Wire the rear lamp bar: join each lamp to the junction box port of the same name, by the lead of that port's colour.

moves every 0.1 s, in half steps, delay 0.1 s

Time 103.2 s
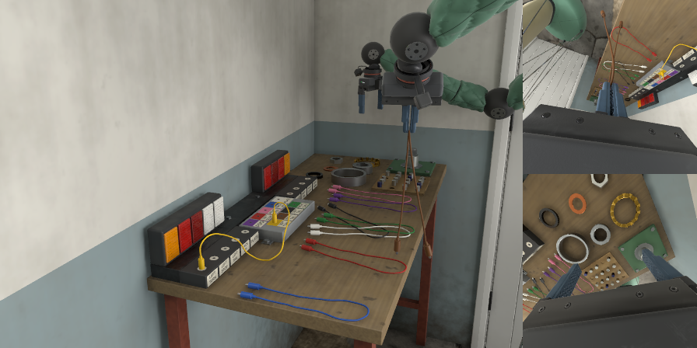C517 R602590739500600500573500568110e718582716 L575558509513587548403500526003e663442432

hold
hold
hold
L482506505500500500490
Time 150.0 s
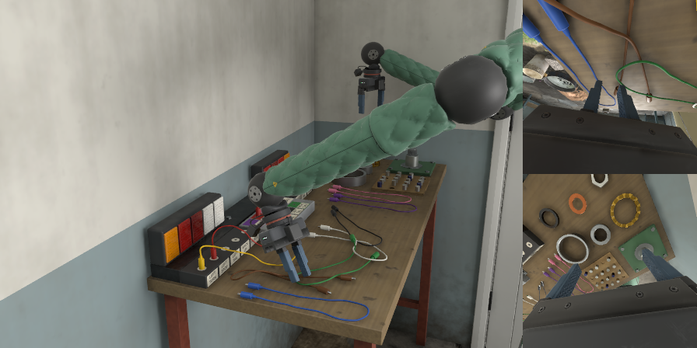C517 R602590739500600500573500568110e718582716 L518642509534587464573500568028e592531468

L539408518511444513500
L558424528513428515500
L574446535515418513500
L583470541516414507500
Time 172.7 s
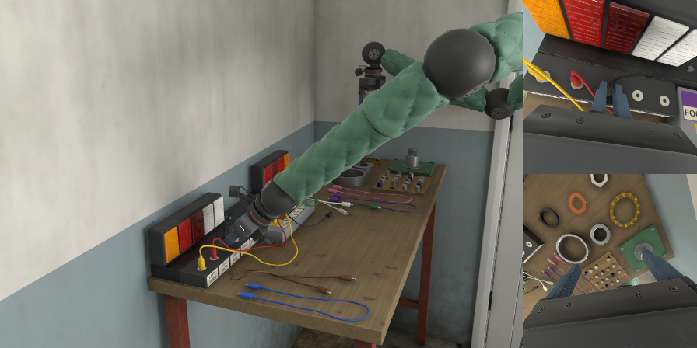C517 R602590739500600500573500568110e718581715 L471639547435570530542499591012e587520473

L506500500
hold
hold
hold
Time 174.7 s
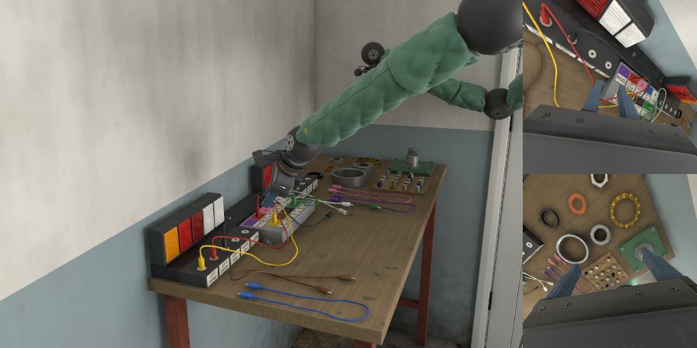C517 R602590739500600500573500568110e718582716 L503615565464581546505453588028e595502459

L588510593530466434500
L588510595526466430500
L590508592521466426500
L588508593515466427500e463550552
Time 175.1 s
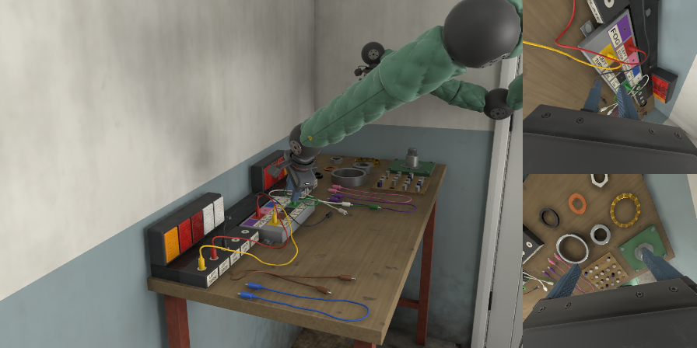C517 R602590739500600500573500568110e718582716 L519618582488583555464445575028e592506463

L586512591509468429500e464550556
L586520593505470430500e460560567
L584540585500472432500e461566573
L567554570496476442500
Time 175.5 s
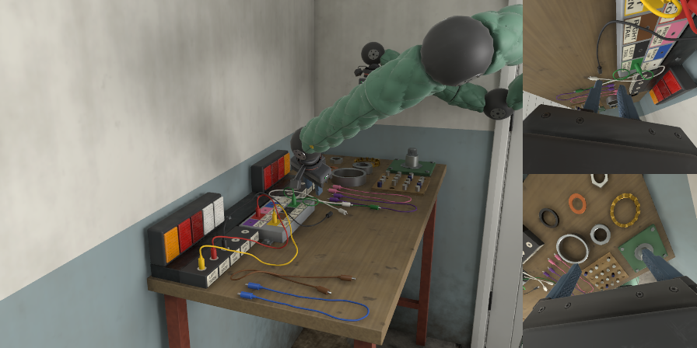C517 R602590739500600500573500568110e718582716 L536622601517578561425470559028e586515472

L547564551497482452500
L530566530498488466500
L519556519497492478500
L513538511497496490500
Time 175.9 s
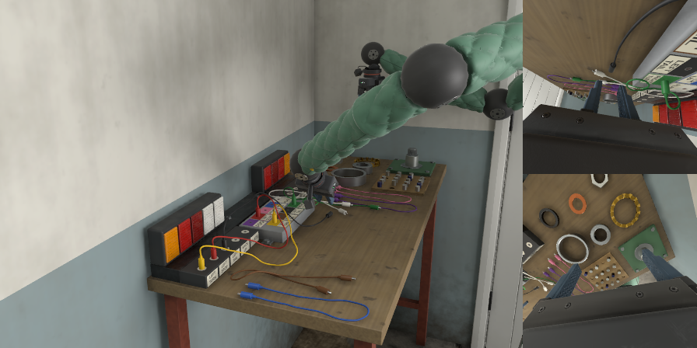C517 R602590739500600500573500568110e718582716 L544636611533571562413497550028e581526483

L506518506
L504506502500500500500
hold
hold
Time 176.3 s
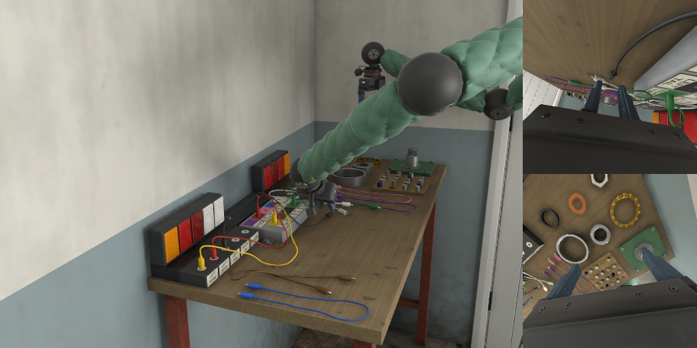C517 R602590739500600500573500568110e718582716 L545640612535571562413500549028e580530487

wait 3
L502496500
L500496500
hold
hold
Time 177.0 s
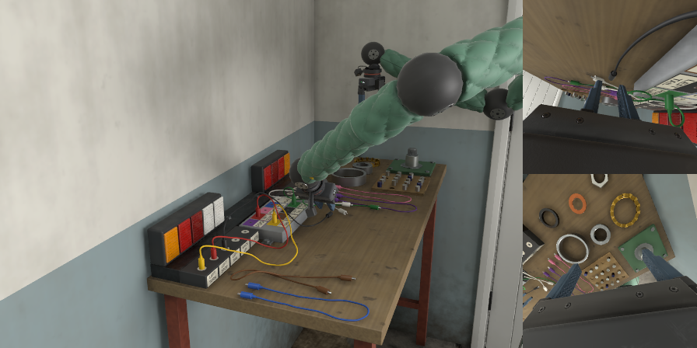C517 R602590739500600500573500568110e718582716 L545640612535571562413500549028e580530487

hold
L507512518500502500500
L512528533500506500500
L514536537
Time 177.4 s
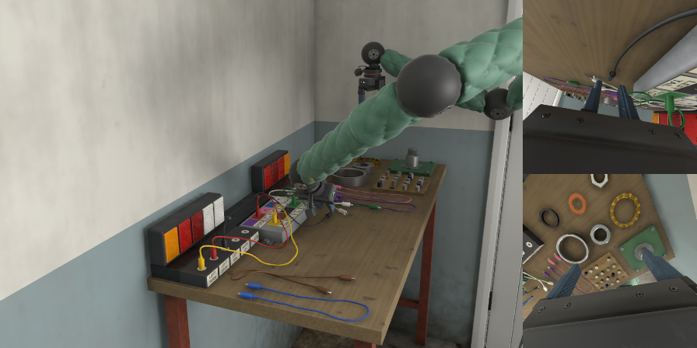C517 R602590739500600500573500568110e718582716 L545642614536570561413500550028e580531488

L512530523
L511520511
L508510505
hold
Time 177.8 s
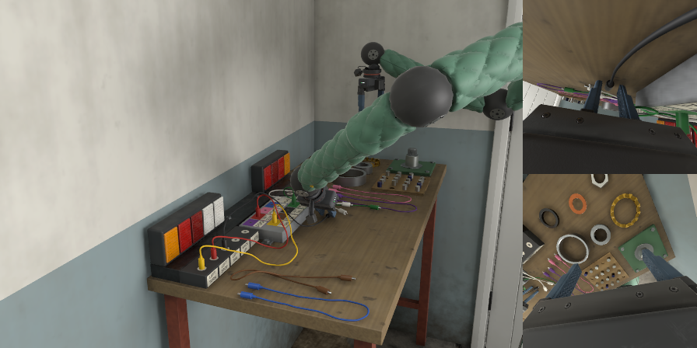C517 R602590739500600500573500568110e718582716 L547649619537571561414500551028e579537493

hold
L502496500500500502472
hold
L502496500500500500500
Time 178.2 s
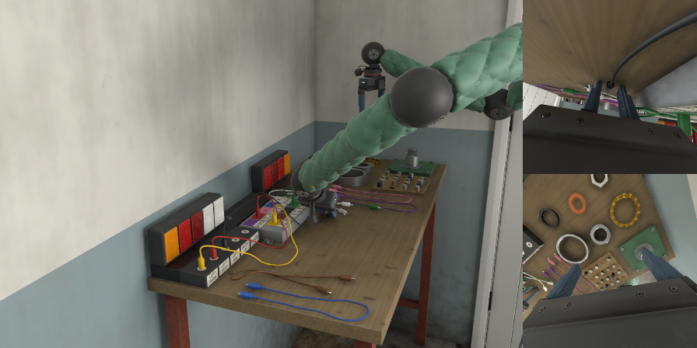C517 R602590739500600500573500568110e718582716 L547649619536571561414500551028e579538494

hold
hold
hold
hold
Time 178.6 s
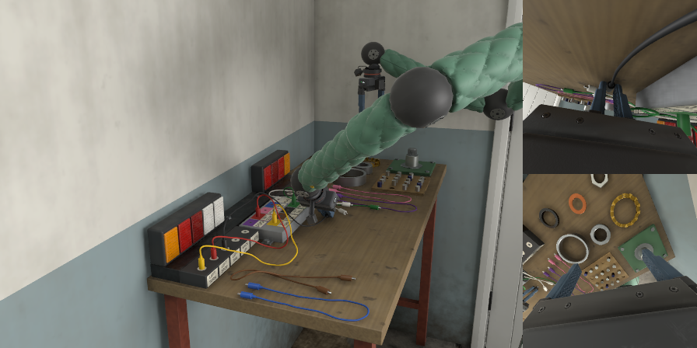C517 R602590739500600500573500568110e718582716 L547649619536571561414500551013e579538494

hold
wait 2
L504464500
L504428500500502504500
L502398498503506516500e498452476
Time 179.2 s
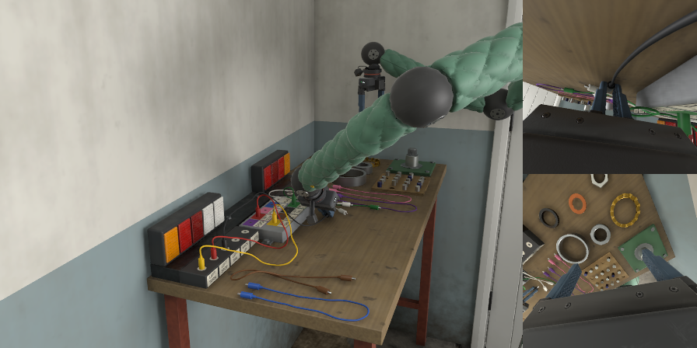C517 R602590739500600500573500568110e718582716 L547647619536571561414500551012e579536493

L504382496504510530500e502440466
L506370494505514540500e507436459
L507366492505518546500
L509368489503520548500
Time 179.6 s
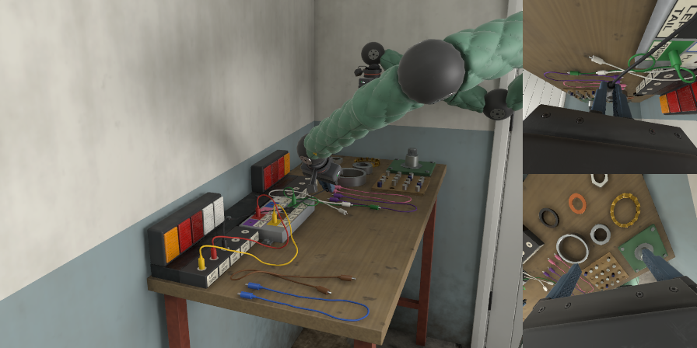C517 R602590739500600500573500568110e718582716 L547624618526575560419483557012e581522483

L511368485501522552500
L513372477497524554500
L516378463494526557500
L522398436492526557500
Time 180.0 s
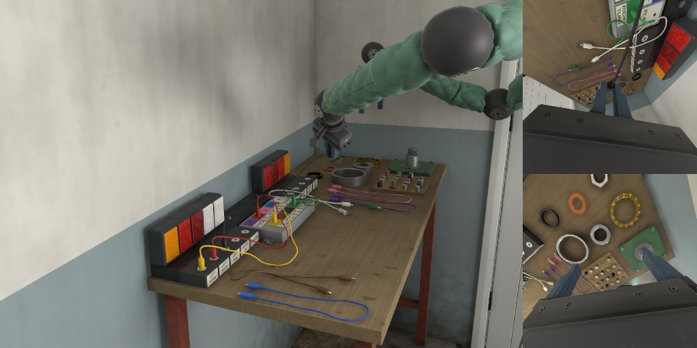C517 R602590739500600500573500568110e718582716 L549597615506581558441456568012e587509470

L524420412490528559500
L518466401486528555500
L504510406482528555500
L477560451477526554500
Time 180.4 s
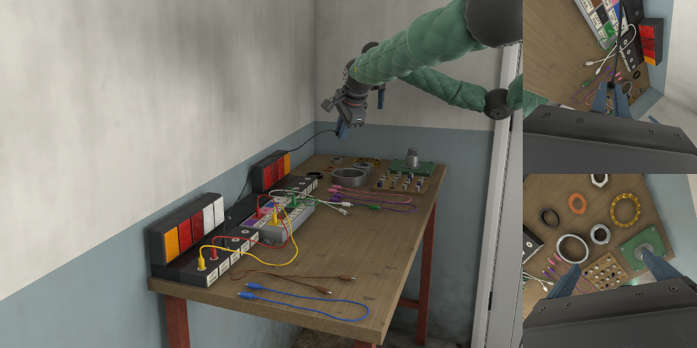C517 R602590739500600500573500568110e718582716 L553581599483583553477445580012e600497454

L450592503475526554500
L434604540473524550500
L423602551469524550500
L415582556469522546500
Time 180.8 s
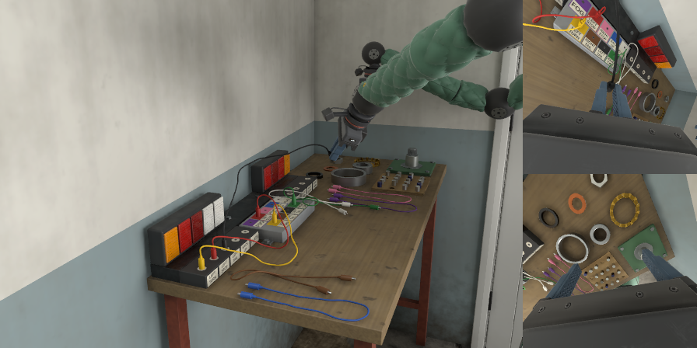C517 R602590739500600500573500568110e718581716 L544598595461581544513457589012e595502459

L412566558471520542500e436580600
L408556560470516538500e439574606
L415554554474514534500
L440564538479510523500
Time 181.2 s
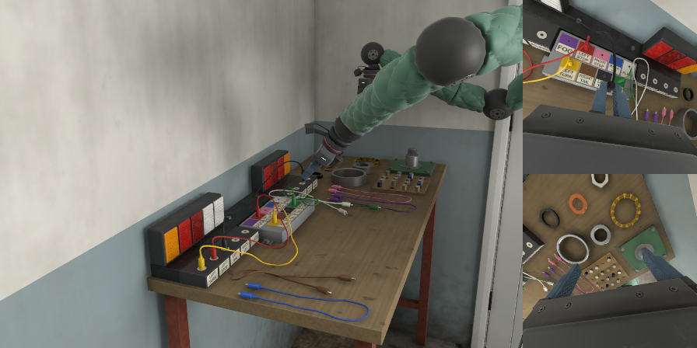C517 R602590739500600500573500568110e718582716 L524614607443575534535485592012e583517477

L467572522485506515500
L487566511493502508500
L498552502
L502528498
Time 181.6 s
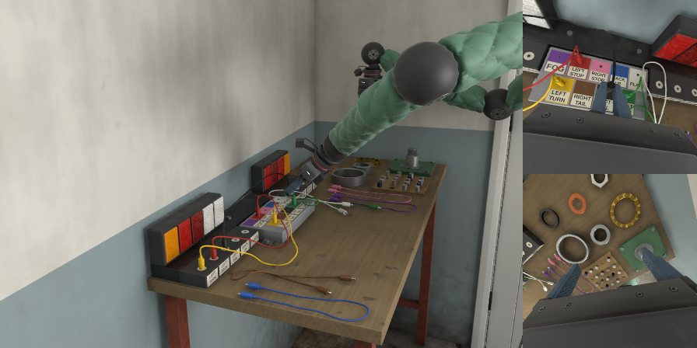C517 R602590739500600500573500568110e718582716 L516628613436571529541500591012e579527489

L504512500
L504502502
hold
hold
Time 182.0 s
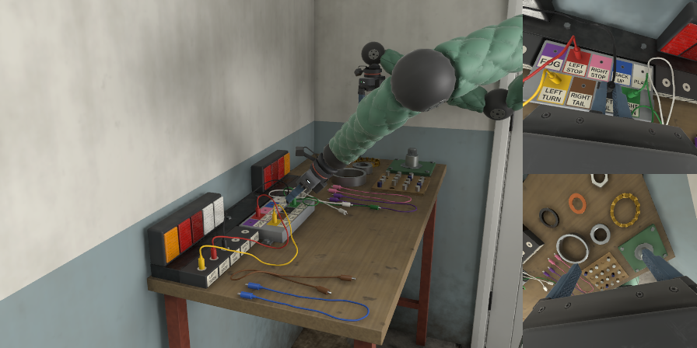C517 R602590739500600500573500568110e718582716 L515633613436571529541500591012e578529490

hold
L500502502
L500506502
L500508502
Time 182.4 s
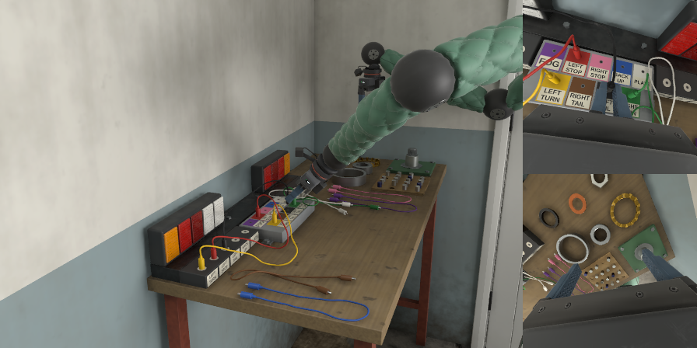C517 R602590739500600500573500568110e718582716 L515634613436571529541500591012e578529491

L502506500
L502508498
L504510498
L504514500e493512522
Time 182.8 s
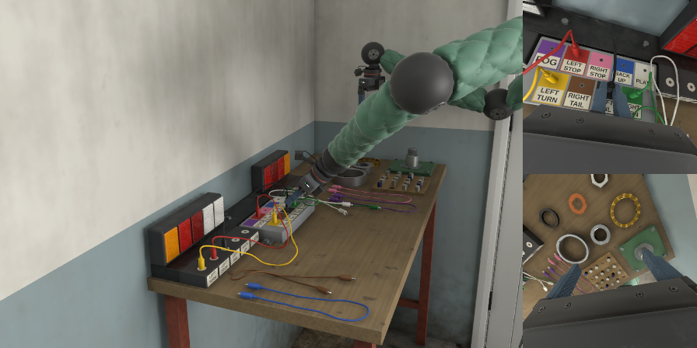C517 R602590739500600500573500568110e718582716 L515636613436571529541500591012e578530491

L502516500
L500520500
L500526500498500500500
L500522500
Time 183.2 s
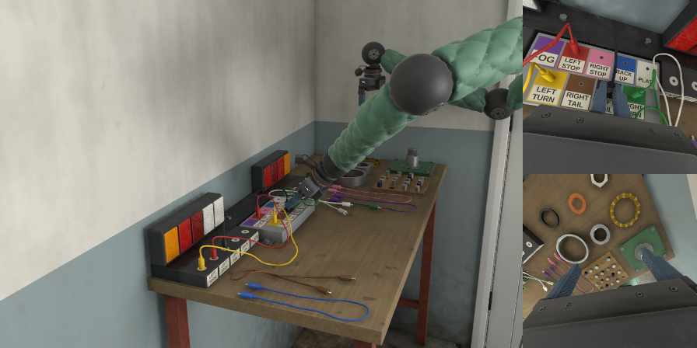C517 R602590739500600500573500568110e718582716 L515639613435570530541500591012e578531493

L500518500
L502510500
L502502500
L504500500
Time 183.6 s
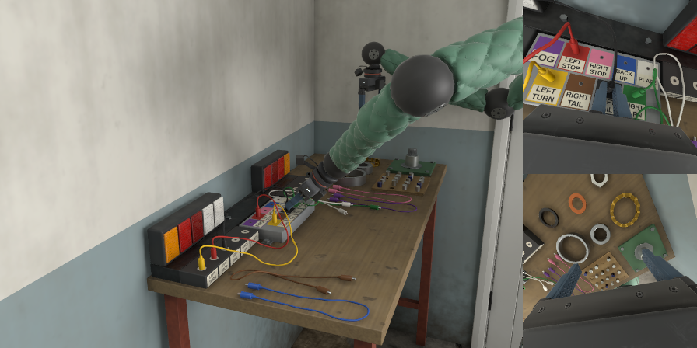C517 R602590739500600500573500568110e718581715 L515639613434569529541500591012e578532493

hold
L504500500
hold
L504500500500500500516
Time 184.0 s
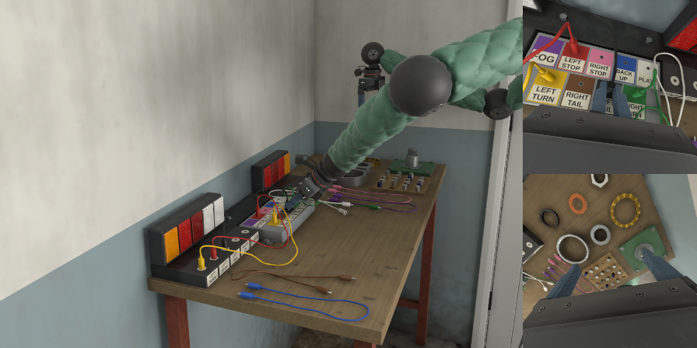C517 R602590739500600500573500568110e718582716 L515639613435570529541500591012e578532493

hold
hold
L502496500
L506490498
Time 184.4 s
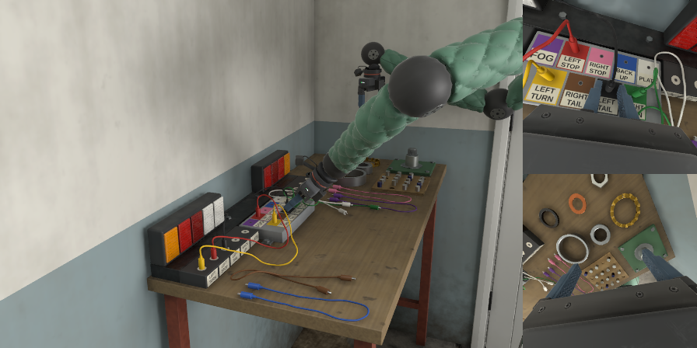C517 R602590739500600500573500568110e718582716 L515640613435570529541500591028e578532493

L523470490
L541444483
L549414479500500498500
L544398473498500494500
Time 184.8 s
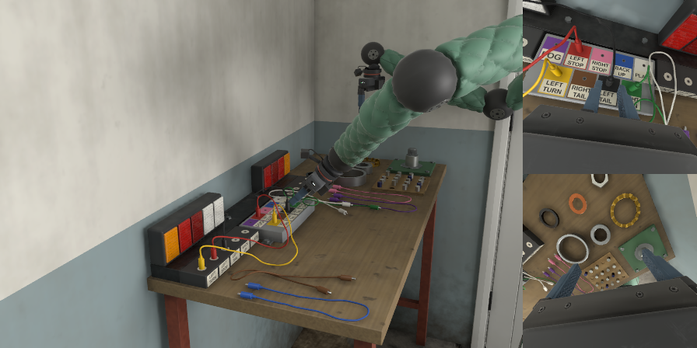C517 R602590739500600500573500568110e718582716 L521630610435571529541500591028e580526486

L537402448495500478500
L527424418490500463500
L515460393487498453500
L512494379485498447500
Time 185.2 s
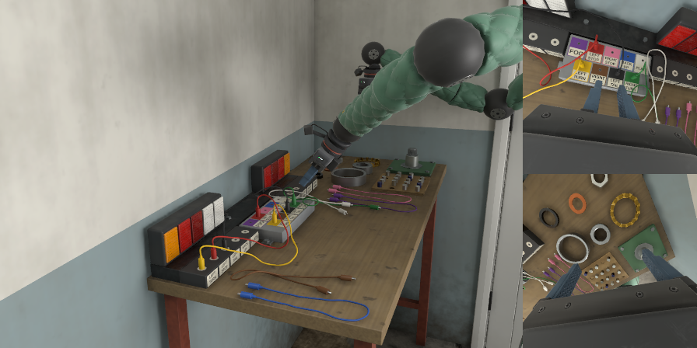C517 R602590739500600500573500568110e718582716 L527615598449582525541498591028e584516476

L510512369482496443500
L510514371482496441500
L510514373480496439500
L512512377480496439500
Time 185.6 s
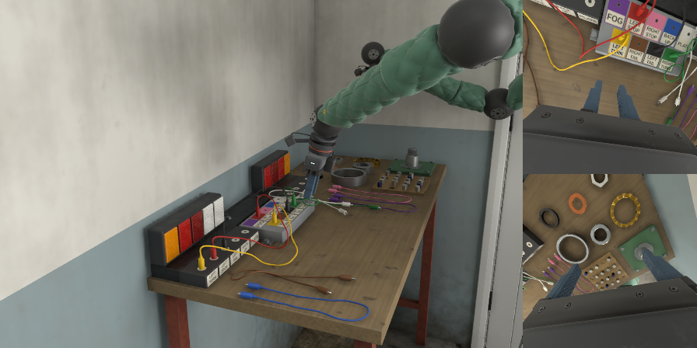C517 R602590739500600500573500568110e718582716 L528617572484598513536493593028e591507465

L514510375478496439500
L512508377478496441500
L512508373476496441500
L514512373476498441500
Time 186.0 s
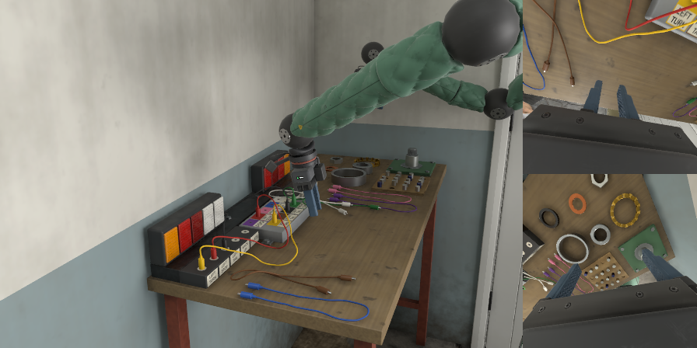C517 R602590739500600500573500568110e718582716 L531620547526596499531493595028e592506463

L516526383477498447500
L522544398477498453500e465548552
L527560428479498461500e460558563
L527564460484500471500e460560567
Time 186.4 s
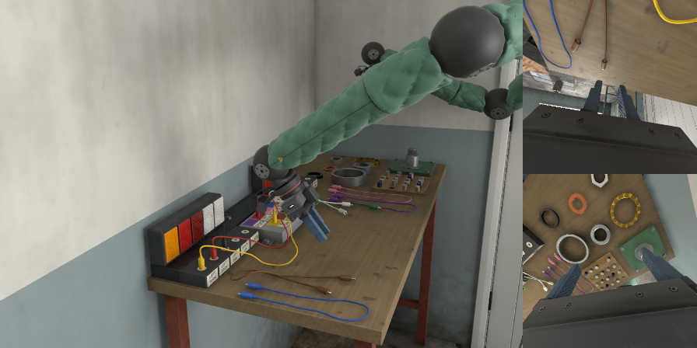C517 R602590739500600500573500568110e718582716 L534627524559579486527497596028e589511468

L527560480491500481500
L521548491493500488500
L514528495
L508512497
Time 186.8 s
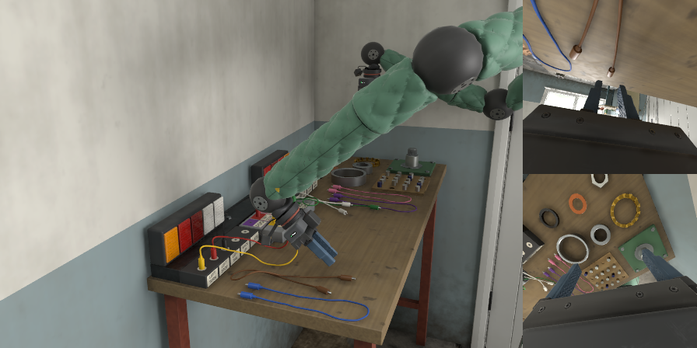C517 R602590739500600500573500568110e718582716 L538639520569570481527500596028e584518476

hold
L504498500
hold
hold
hold
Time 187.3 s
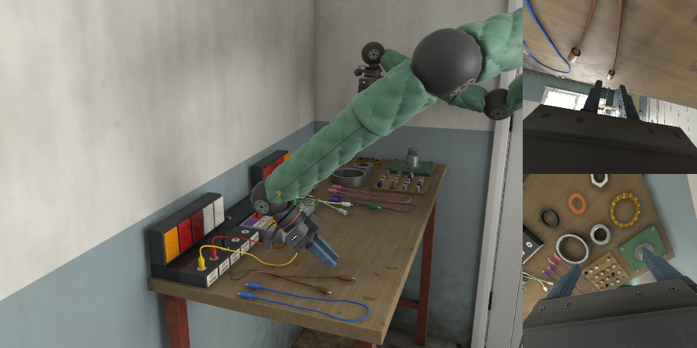C517 R602590739500600500573500568110e718582716 L539640520569570481527500596028e584520477

L520512497
L534528492502502502500
L535534490
L528528492
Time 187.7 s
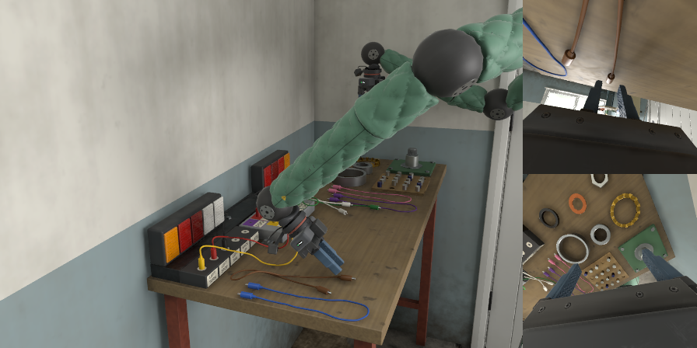C517 R602590739500600500573500568110e718582716 L543645519568570481528500596028e584520476

L518520497
L510510499
L504502500
hold
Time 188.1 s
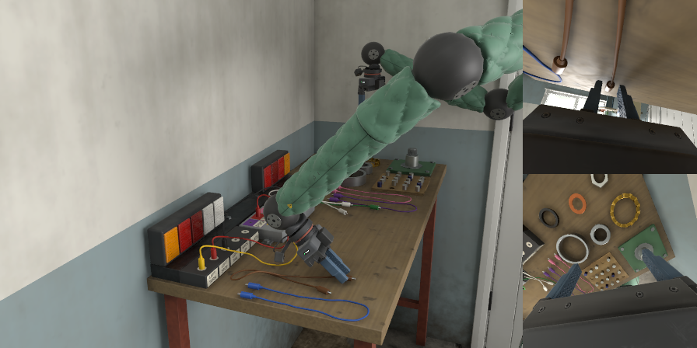C517 R602590739500600500573500568110e718582716 L546649518568571481528500596028e584521476

L502496500500500500472
hold
hold
hold
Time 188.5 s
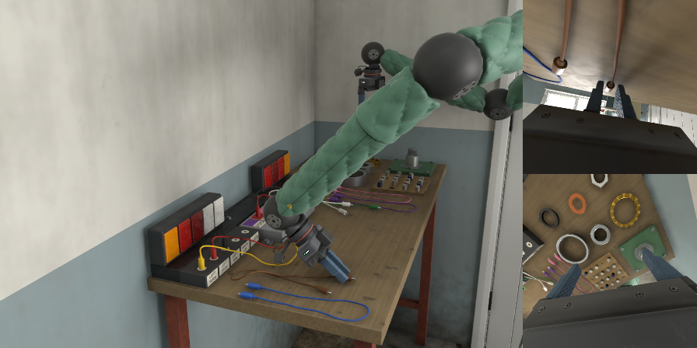C517 R602590739500600500573500568110e718582716 L545649518568570481528499596014e584521476

hold
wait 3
L504462500500500502500
L502426502502500506500
L495400510509500519500
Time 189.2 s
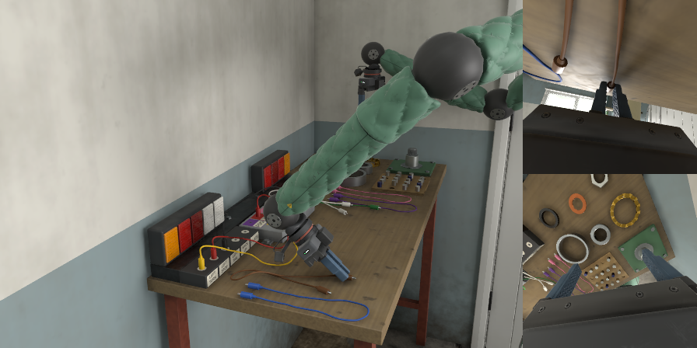C517 R602590739500600500573500568110e718582716 L546647518568571480528500596013e585520475

L490394529514500533500
L476404562519502545500
L464428595523502551500
L453458617526504554500
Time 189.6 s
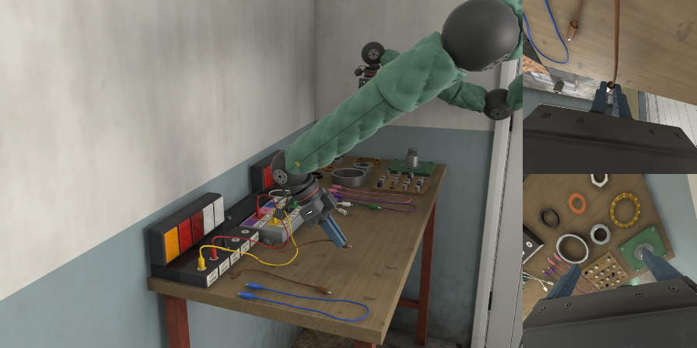C517 R602590739500600500573500568110e718582716 L543627524551585487529497596013e593506462

L450482619526502556500
L448492624526504560500
L448490622524504563500
L452488621524504563500
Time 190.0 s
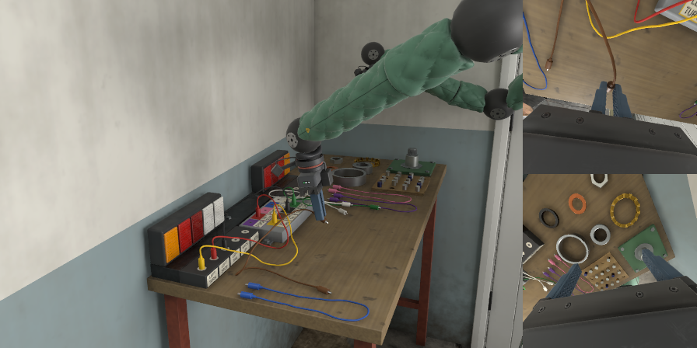C517 R602590739500600500573500568110e718582716 L532622549513599502533493594013e594504461

L454484621524504563500
L452484623522504561500
L450486627520502561500e458542559
L452494623518502557500
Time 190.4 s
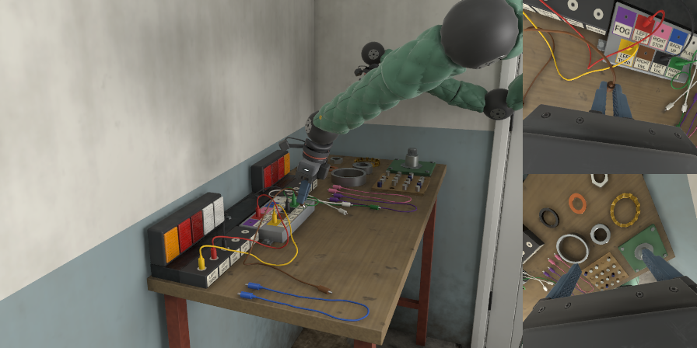C517 R602590739500600500573500568110e718582716 L521619574470594518539494592013e591508465

L456506619515502551500
L468536592511502541500
L480558557508500530500
L492564525505500516500
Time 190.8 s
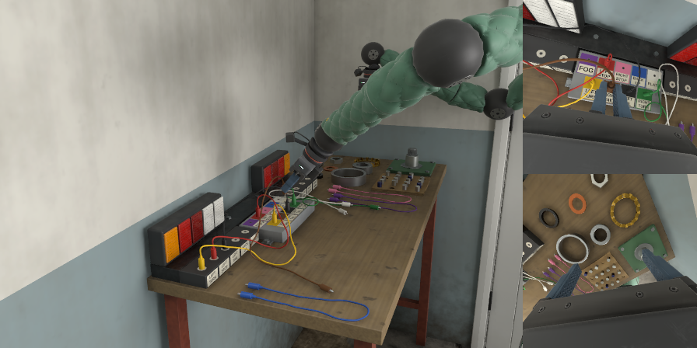C517 R602590739500600500573500568110e718582716 L511621598441576528541499591013e583517477

L500554504
L504532498
L506516498
L502504500
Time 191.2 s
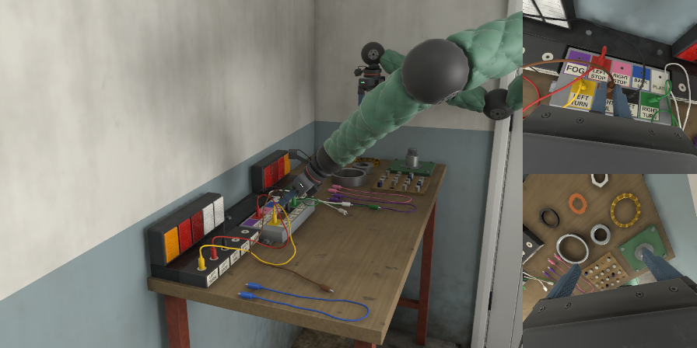C517 R602590739500600500573500568110e718582716 L510632601436571530541499591013e581524483

hold
hold
hold
L502506500502500502500
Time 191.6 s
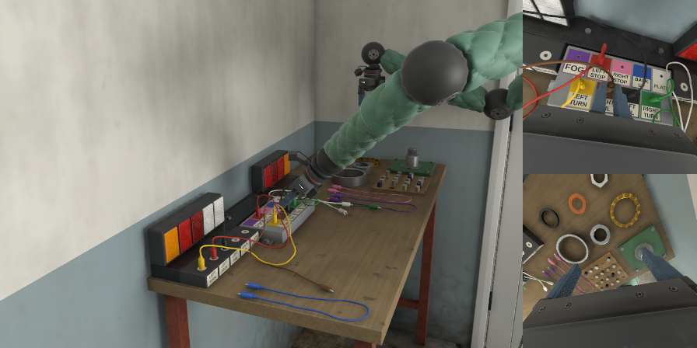C517 R602590739500600500573500568110e718582716 L510633601436571529541500591013e581525483

L500514502e490514525
L502516502502500500500
L502512502
L504516500
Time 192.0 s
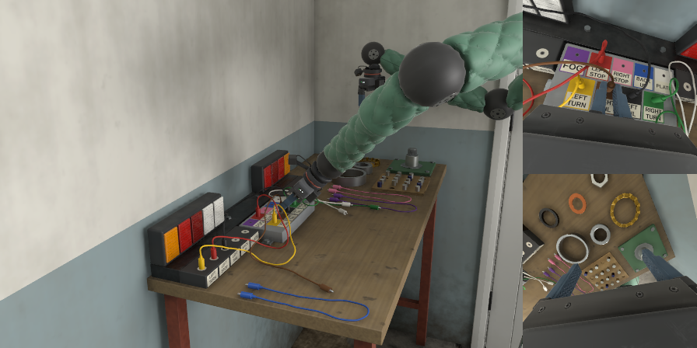C517 R602590739500600500573500568110e718582716 L509636601436570530541499591013e580526485

L502518500
L500522500
L498528502
L500528502
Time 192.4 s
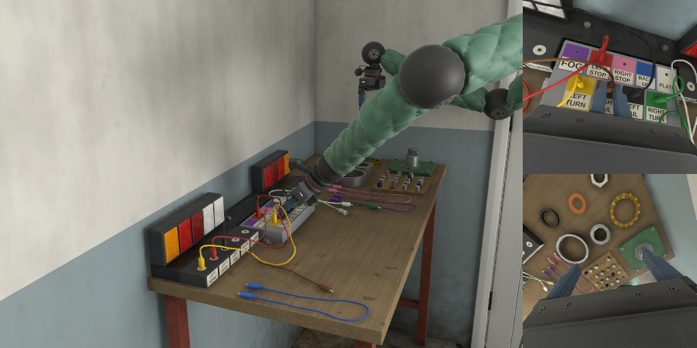C517 R602590739500600500573500568110e718582716 L509638601435570531541498591013e580527486

L502522500
L502510500
L504502498
L504500500
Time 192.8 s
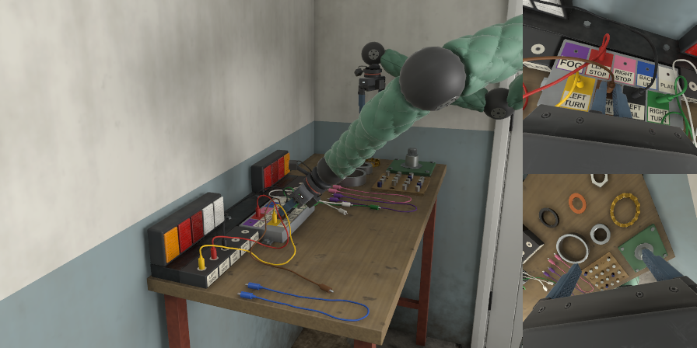C517 R602590739500600500573500568110e717581715 L509639601435569531541498591013e580528486

L504500500
hold
hold
L504500500500500500515
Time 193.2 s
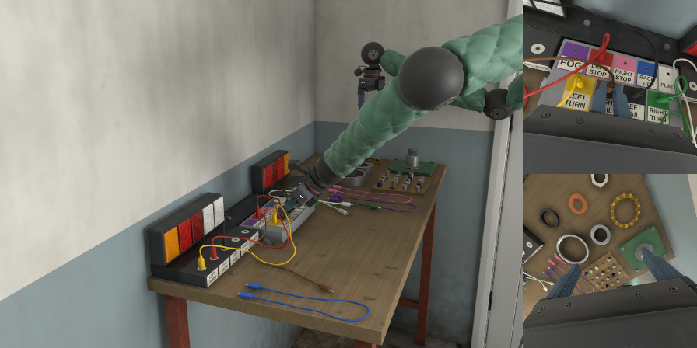C517 R602590739500600500573500568110e718582716 L509639601435570531541498591013e580528486

hold
hold
hold
L506492498
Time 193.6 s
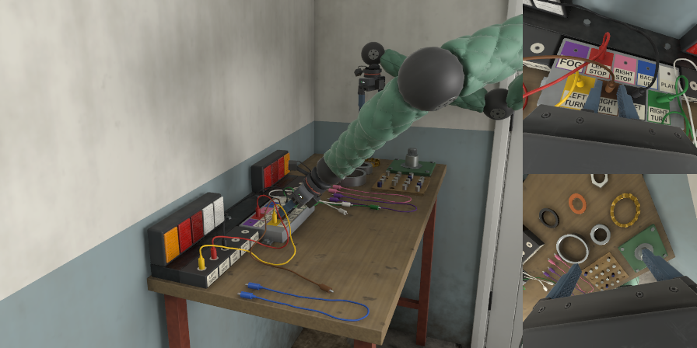C517 R602590739500600500573500568110e718582716 L509640601435570531541498591028e580528486

L523472490
L541448483
L547420479500500498500
L545402481500500494500
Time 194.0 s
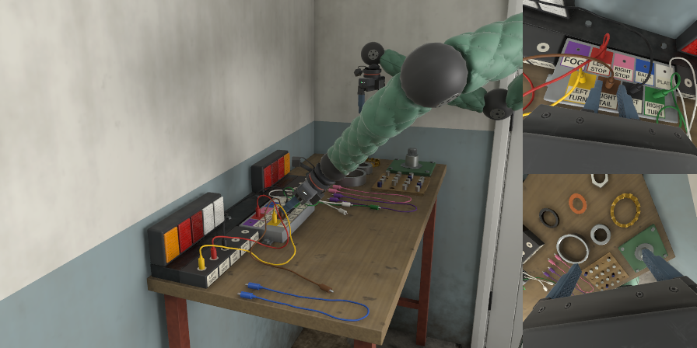C517 R602590739500600500573500568110e718582716 L513635600435570531541498591028e582525482

L544410503499498480500
L544430527500496462500
L545456551499496448500
L551482569496494440500
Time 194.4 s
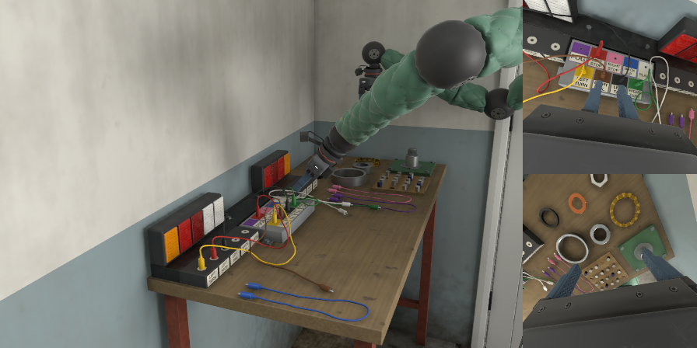C517 R602590739500600500573500568110e718582716 L522618600445578529539493592028e584516475

L555504581494492436500e455526585
L557512582492492432500
L555512577490490433500
L559512574486490431500
